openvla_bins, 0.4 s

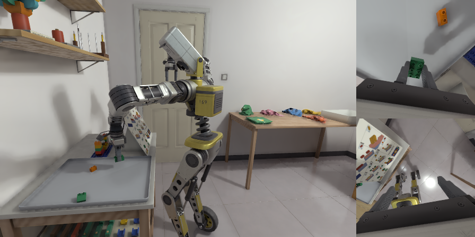R -53 -309 1354, -2 97 25, 54 -20 82, 110. L -322 209 920, -1 97 25, -52 -22 83, 30. Base. Camera 503, 1 -97 -25

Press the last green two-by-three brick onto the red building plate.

128 128 128 128 128 128 255 70 92 142 126 228 154 0 128 128 128
